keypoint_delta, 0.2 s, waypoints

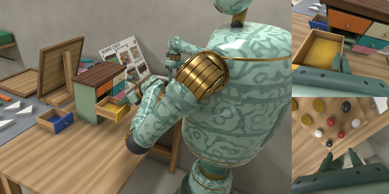R 201 598 1293, 5 99 -13, 81 3 59, 50. L -89 583 973, -70 62 35, 44 0 90, 4. Base. Camera 716, 2 49 87, 100 -5 0

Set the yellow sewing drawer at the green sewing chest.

R500501500499500501500499500 L512492554502505494506505502 B500500500
